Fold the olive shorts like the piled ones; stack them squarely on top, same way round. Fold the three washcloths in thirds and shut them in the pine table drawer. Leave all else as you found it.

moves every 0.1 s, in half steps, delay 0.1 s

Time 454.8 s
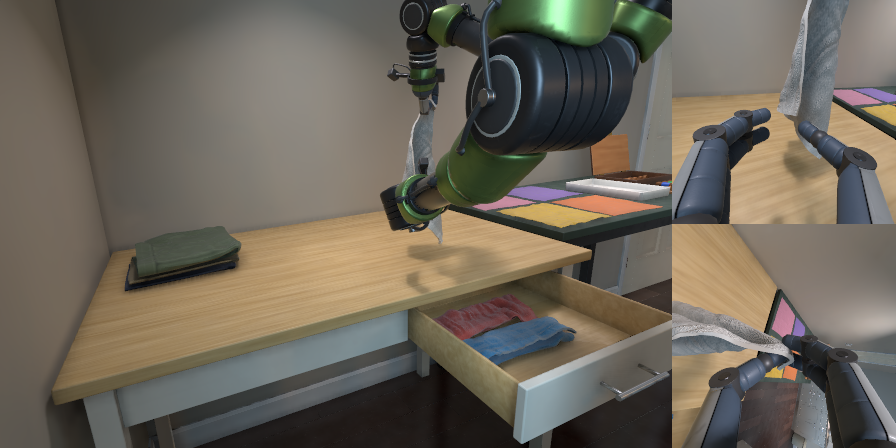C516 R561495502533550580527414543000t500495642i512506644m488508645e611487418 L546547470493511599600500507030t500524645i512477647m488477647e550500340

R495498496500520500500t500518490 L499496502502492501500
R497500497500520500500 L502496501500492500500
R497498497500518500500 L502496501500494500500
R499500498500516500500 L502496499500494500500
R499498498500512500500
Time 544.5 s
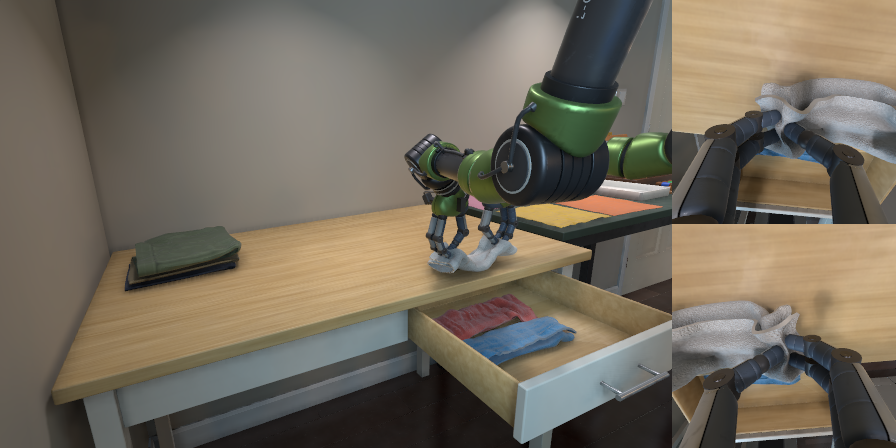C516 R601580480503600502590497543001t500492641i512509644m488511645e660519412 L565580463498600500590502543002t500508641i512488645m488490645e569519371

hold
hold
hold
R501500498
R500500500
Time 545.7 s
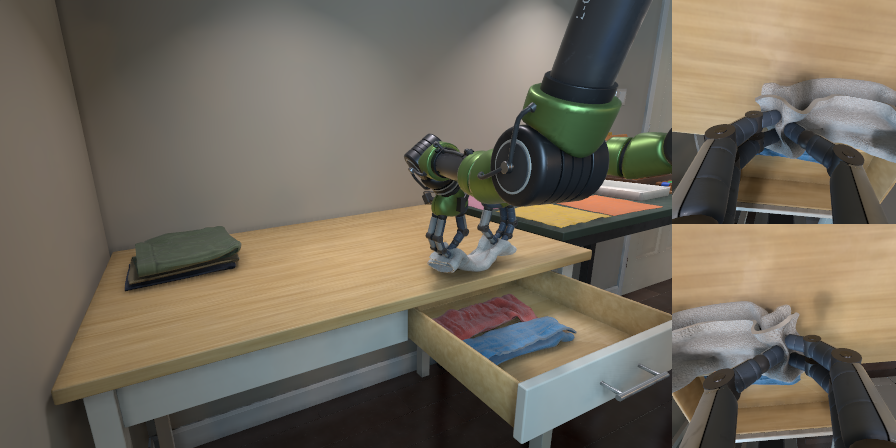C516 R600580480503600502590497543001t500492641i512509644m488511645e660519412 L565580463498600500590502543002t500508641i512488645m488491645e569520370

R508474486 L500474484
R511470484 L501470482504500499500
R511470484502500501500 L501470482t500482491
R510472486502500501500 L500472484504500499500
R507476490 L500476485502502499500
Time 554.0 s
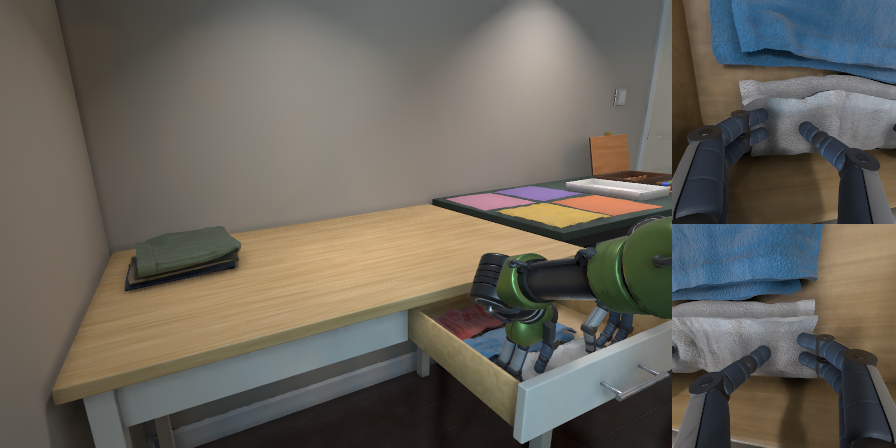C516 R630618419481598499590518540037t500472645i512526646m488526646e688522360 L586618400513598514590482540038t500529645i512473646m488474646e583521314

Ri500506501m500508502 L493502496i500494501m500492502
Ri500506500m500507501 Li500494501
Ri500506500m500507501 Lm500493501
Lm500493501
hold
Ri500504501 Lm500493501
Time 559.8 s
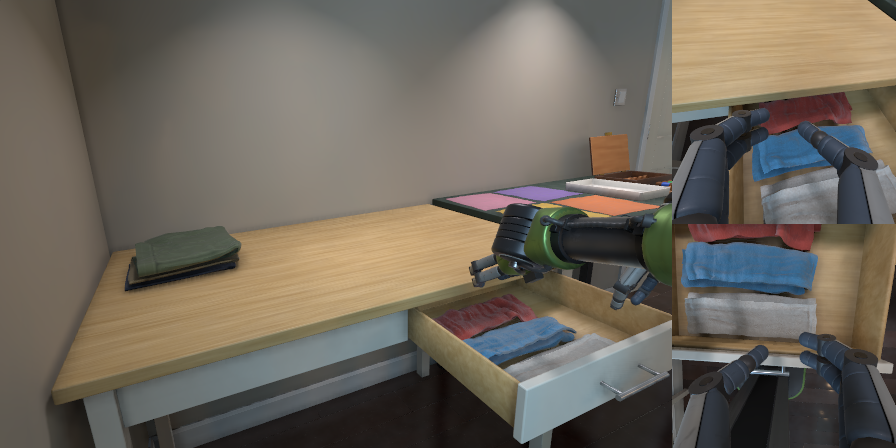C516 R629586409484595527581497558034t500474645i512525647m488525647e714511350 L576581423485562577599507514031t500524645i512476647m488476646e586516300

R479502540520460489500 L493518502488530528500i500499500
R479504540522460489500 L493520502488530528500
R478504542522460489500 L495520503488530530500
R479506540522460488500 L495520505489530530500
R479508540520460489500 L495520503489530530500
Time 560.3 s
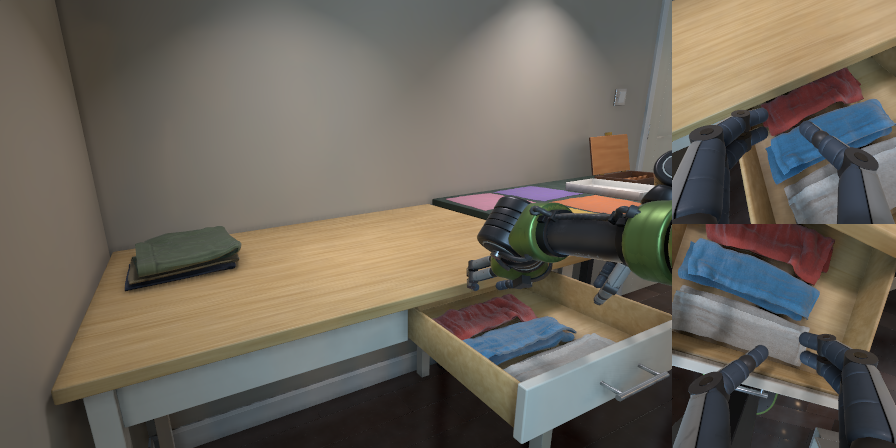C516 R625587418483592535562482576034t500474645i512525647m488525647e708516356 L575585424488565575596526493034t500526646i512474647m488475647e585518304

R479510540520460489500 L495522503490530528500
R480512540520460489500 L495522503488530528500
R479512540522460489500 L495522505488530528500
R481514538522460489500 L495522505488530530500
R479514538522460489500 L496522505489530530500
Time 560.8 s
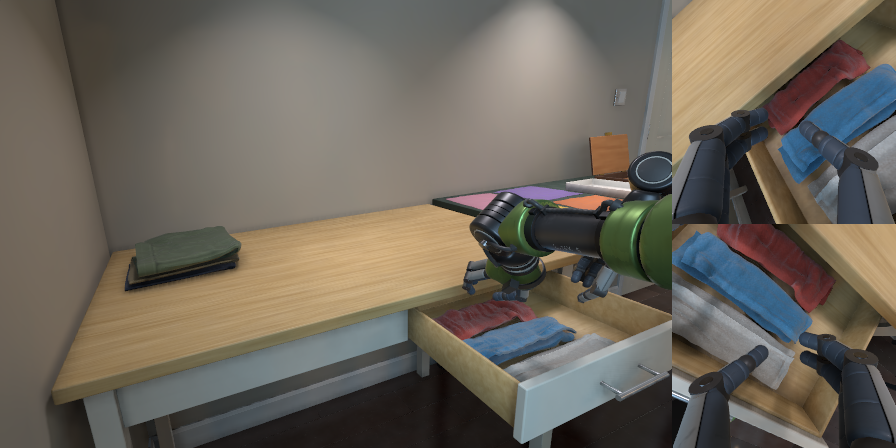C516 R621589426479588543538467586034t500474645i512525647m488525647e702519361 L574589425490568573586543472034t500526646i512474647m488475647e583520309

R482516536520460487500 L497522503490530528500
R480518536520460487500 L495522503490530528500
R482520534520460487500 L495522505490530528500
R482520534522460489500 L497524503489530530500
R483522533522460489500 L496522505489530530500
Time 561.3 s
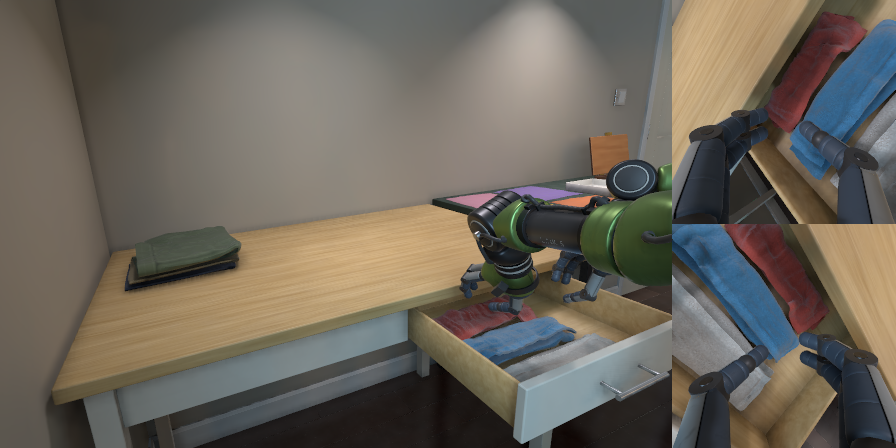C516 R617592433474583548511453587034t500474645i512525647m488525647e697521366 L573594425491571570569555453034t500526646i512474647m488475647e580521313

R483524531522460489500 L497522503489530530500
R484524529520460489500 L497524503488530528500
R486526527520460489500 L497524503488530528500
R486526527520460489500 L496524505490530528500
R487528525519464491500 L495524503491526526500
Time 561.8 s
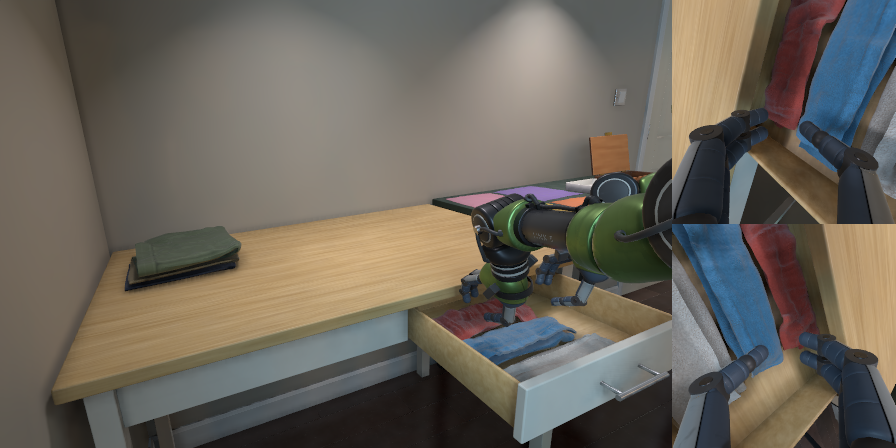C516 R614597439466579551485441580034t500474645i512525647m488525647e693523369 L572598426491574567546563437034t500526646i512474647m488475647e578523318

R487530523515472492500 L496524505492520521500
R490532520510482494500 L497524503494514515500
R491530518 L497522503
R492522512 L498516501
R496514507
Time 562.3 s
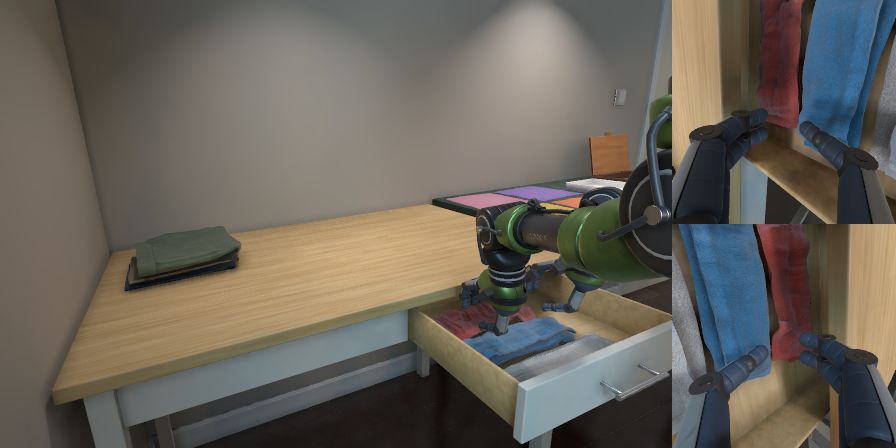C516 R611603444461576552470436571034t500474645i512525647m488525647e689524373 L571603427490576564530564430034t500526646i512474647m488475647e577524322

L501504498
R500500500502500501500
hold
hold
hold
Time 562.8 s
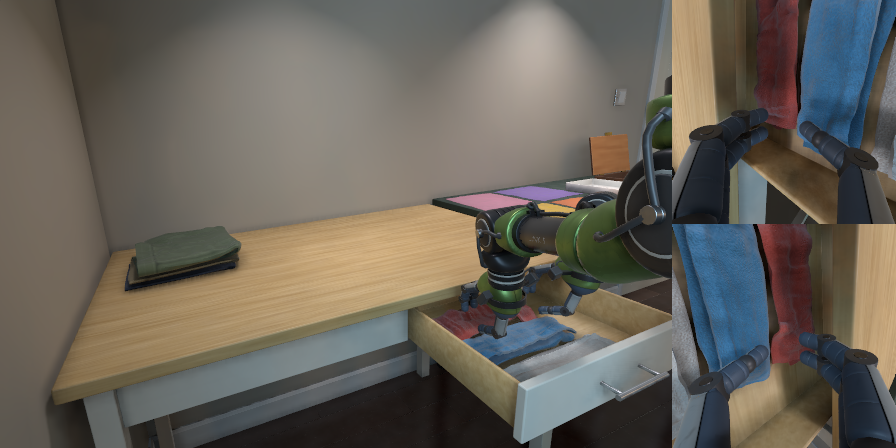C516 R611604444461576552470436571034t500474645i512525647m488525647e689524373 L571604427489576564530564429034t500526646i512474647m488475647e577524322

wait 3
L501498498
hold
hold
R499500498499506502500t500498500i500502500m500502500
R499502498498512506500
R495504496497520512500
R494506498494528515500
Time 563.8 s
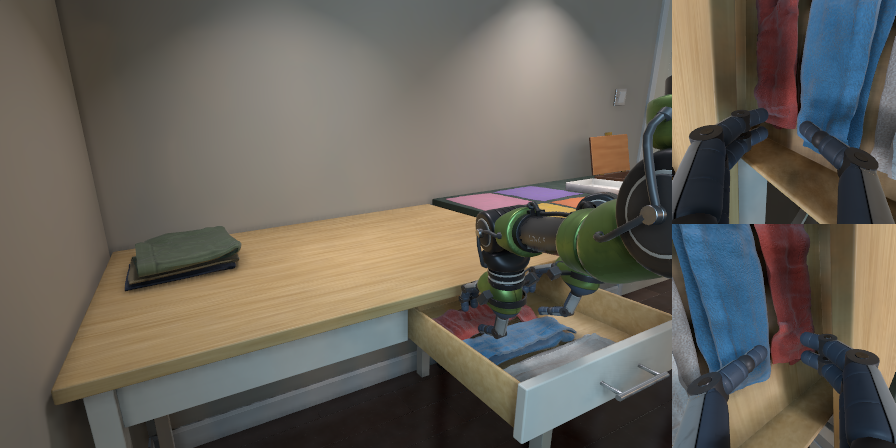C516 R611604444462575554475435572037t500472645i512526647m488526647e689524373 L571604427489576564530564429034t500526646i512474647m488475647e577524322

R492506498493534517500
R492508500493536517500
R490508499495538517500
R489510501495538517500
R489508501495538517500
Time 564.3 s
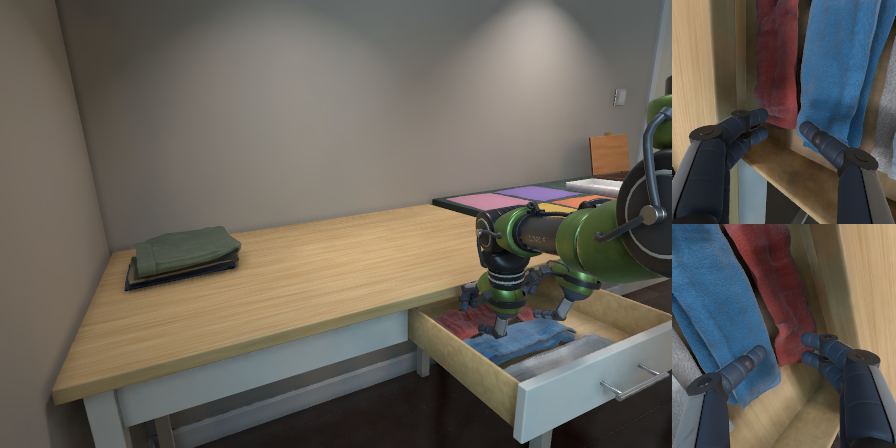C516 R609606444467573559500437578037t500472645i512527647m488527647e689524373 L571604427489576564530564429034t500526646i512474647m488475647e577524322

R491510504495536519500
R491510504495536519500
R491510504495536519500
R491510504495538519500
R491512504495538517500
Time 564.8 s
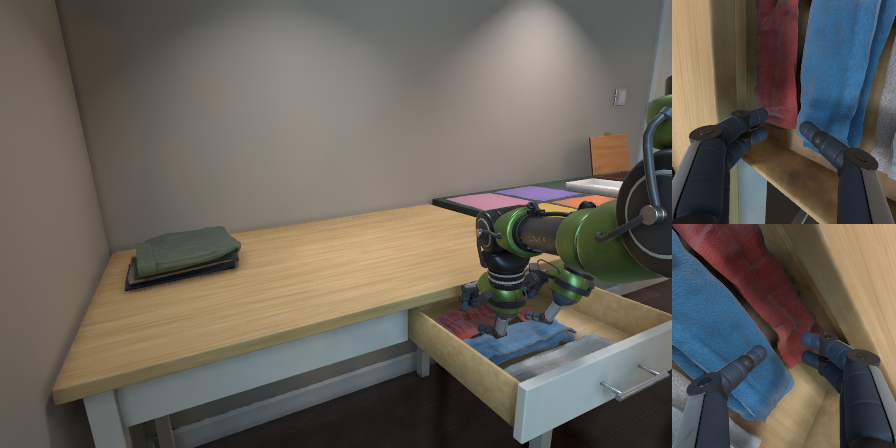C516 R607608446473572564527441577037t500472645i512527647m488527647e689524374 L571604427489576564530564429034t500526646i512474647m488475647e577524322

R492512506495538517500
R492512506495536517500
R493514509495534517500
R493516510496530515500
R495516511497520512500
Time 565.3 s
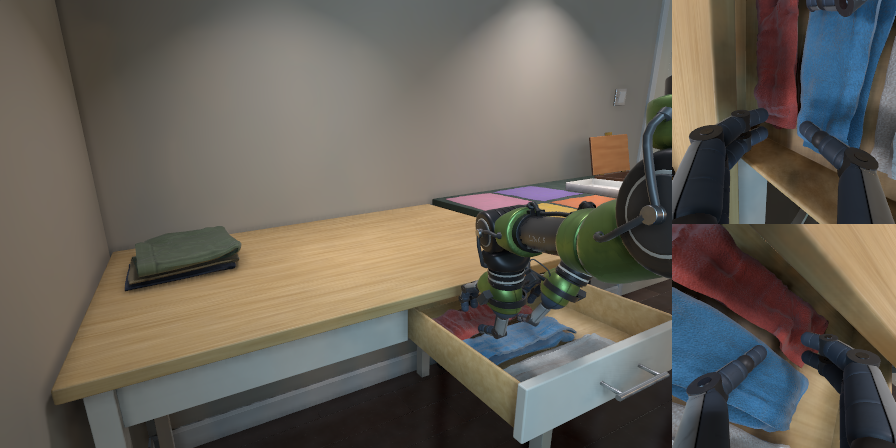C516 R606611447481571567551448569037t500472645i512527647m488527647e687524376 L571604427489576564530564429034t500526646i512474647m488475647e577524322

R495516511
hold
hold
hold
hold
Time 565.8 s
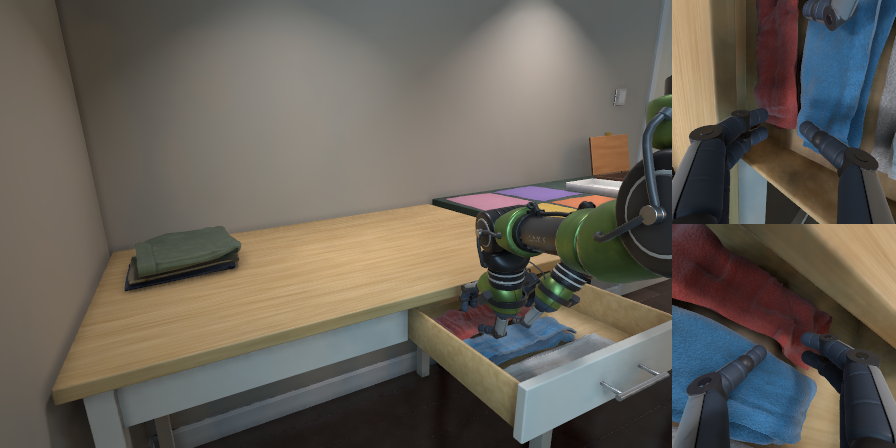C516 R605613449482572568556451567037t500472645i512527647m488527647e686525377 L571604427489576564530564429034t500526646i512474647m488475647e577524322

R502498501500502500500t500501500i500499500m500499500 L501500498501496498500t500502500i500499500m500498500
R502498501499504502500 L500500500502490494500
R501498502497506503500 L499502502503484490500
R503498503496508505500 L501502502506478487500
R505498504496510507500 L501504504506470485500
R505496504495512509500 L500504506507464481500
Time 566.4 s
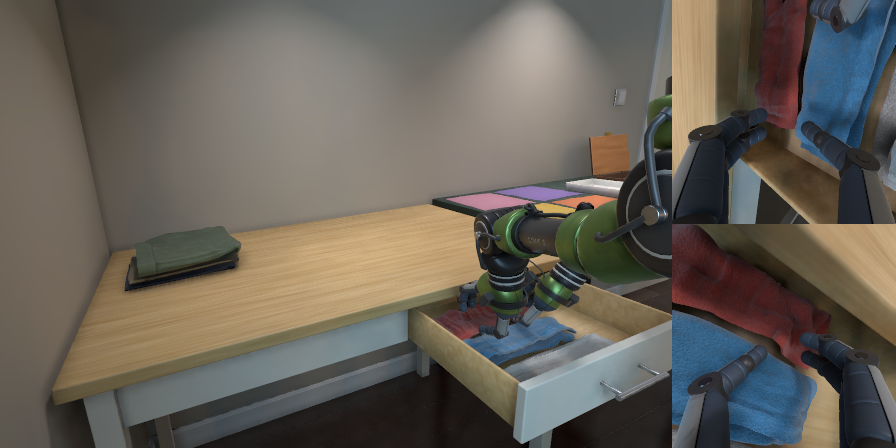C516 R605613449483572567559453565036t500473645i512526647m488526647e686525377 L571604428487575565541563435037t500528646i512474647m488473647e577523322

R505498504493514509500 L500506508506460479500
R505498504493514510500 L500506508506460477500
R507498506493514510500 L498508508506458477500
R509498507495514511500 L498508508508458477500
R509500507495516509500 L497508510508458477500
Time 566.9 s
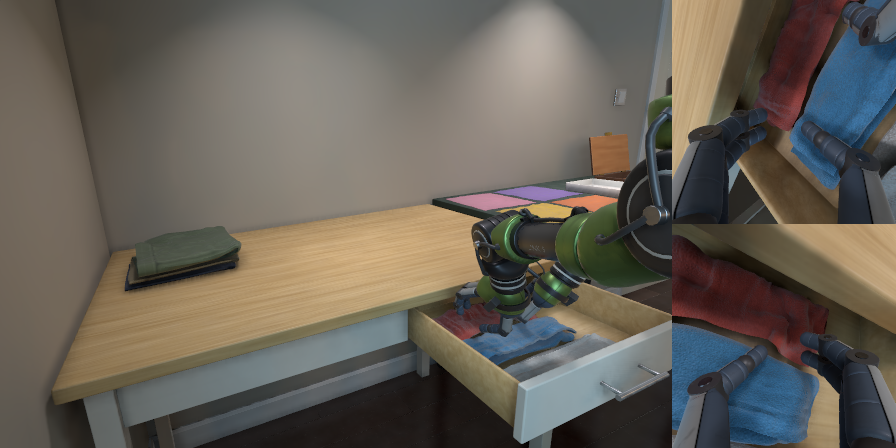C516 R606612451485574565568460561036t500473645i512526647m488526647e686524376 L571606429480575563566558452037t500528646i512474647m488473647e578524322

R507500506495516509500 L499510510508458477500
R507502506493516509500 L499510510506458477500
R507502506493514510500 L499512510506458477500
R509502507493514510500 L497512510508458477500
R509502507493514510500 L497512510508458477500
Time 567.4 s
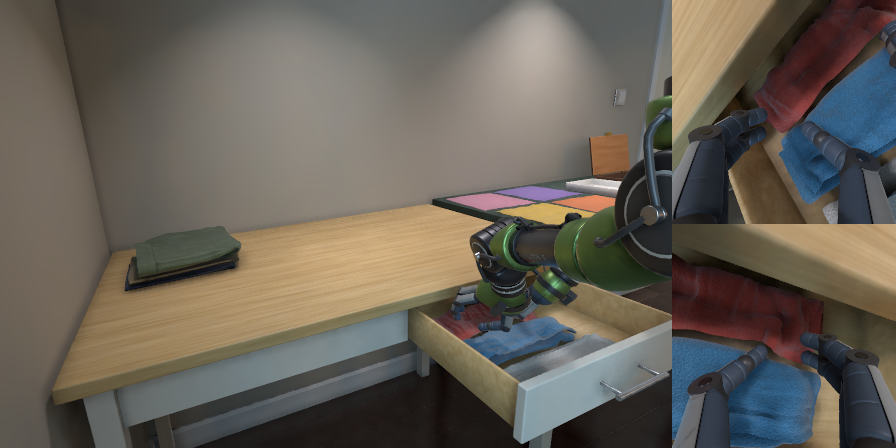C516 R608613452486576564576467556036t500473645i512526647m488526647e686524376 L570608432474575560584548476037t500528646i512474647m488473647e578524323

R506504508495514511500 L497512510508458477500
R506504508495514509500 L499512510508460477500
R506504508495516509500 L499514510506460477500
R506506508493516509500 L497514510508458477500
R507506506493516510500 L497514510506458477500
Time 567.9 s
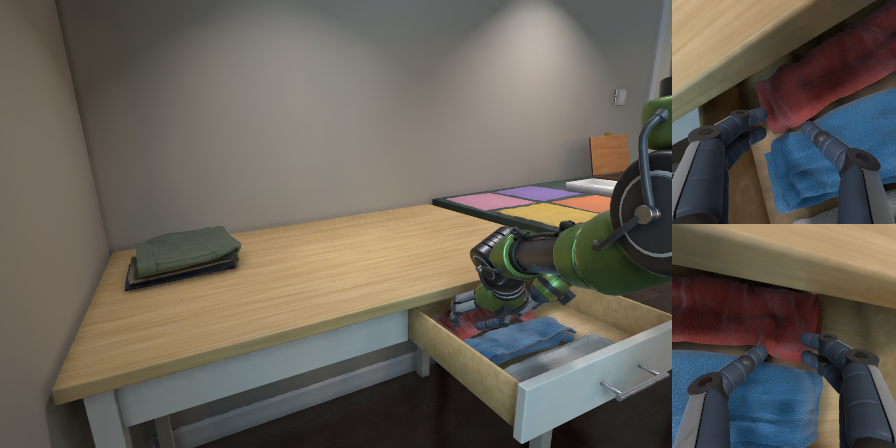C516 R609614454488578562583474549036t500473645i512526647m488526647e685524376 L569611434469577556594535503037t500528646i512474647m488473647e577524325

R507506506493514510500 L497514510508458477500
R507506506495514511500 L497514510508458477500
R506508508495514511500 L497516510508460477500
R508512508495512509500 L497520512505464481500
R507516510496510507500 L496524513505470483500
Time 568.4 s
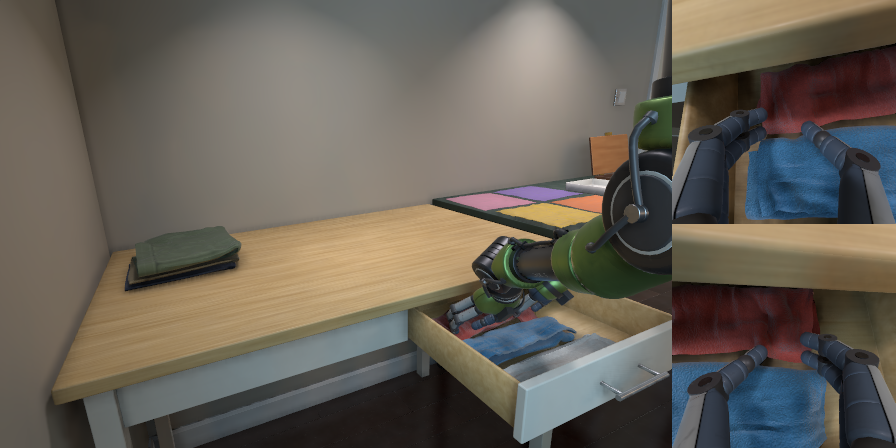C516 R610616455488579560589482541036t500473645i512526647m488526647e684525376 L569614436466579551593520531037t500528646i512474647m488473647e577524327

R507518510 L496526513
R506520510 L496528513
R504518507500502500500 L497524510501496498500
R503516505 L498520508
R503514503 L499516502
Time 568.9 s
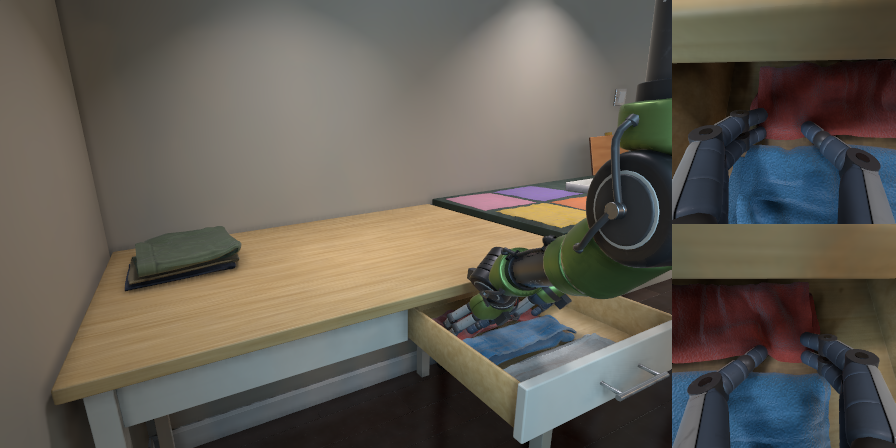C516 R611619457488580559591484539036t500473645i512526647m488526647e682525378 L568619438466580549591515539037t500528646i512474647m488473647e577525332

R502514501 L500514500
Rm500501500 L499514498
Rt500499501
R502508499498500499500 Lt500502501
Lt500503501
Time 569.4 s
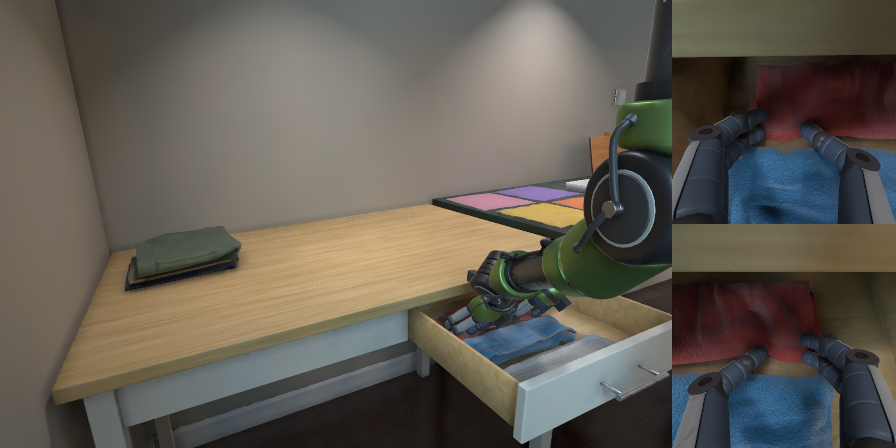C516 R611620457488579560591485539035t500474645i512526647m488526647e682525378 L568620439466580550591514539036t500526645i512474647m488473647e576525333

Rt500498501
Lm500500499
Rt500497501 Lt500504501
Lt500504502
Rt500499501 Lt500503501
R502506501t500503499i500497499m500497499 L498508499t500497500i500504499m500504500
R502504501t500508498i500493499m500493499 L498506499497500503500t500491498i500509498m500508499
R502504501501500496500t500515495i500488497m500488497 L500506500496500505500t500483495i500515496m500514497
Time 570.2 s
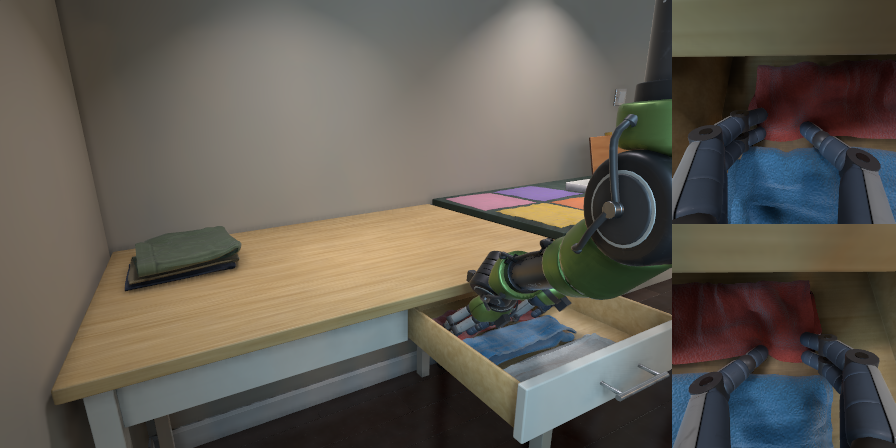C516 R611620457488580559591485539033t500475645i512525646m488526646e682525378 L568620439467580550591514539034t500525645i512475646m488475646e576525333

R500504500502500494500t500521492i500483495m500483495 L500506500t500477491i500519494m500519494
R498504499502500494500t500520491i500483494m500481494 L500504500498500506500t500481493i500516495m500516495
R498502499502500492500t500513495i500488496 L502502499498500506500t500490496i500510497m500511497
R499502498502500492500t500505500i500494499m500492499 L502502499498500508500t500497501i500505500m500505500
R499502498502500492500t500501502i500496500m500497501 L504502499496500507500t500498501i500503500m500503500
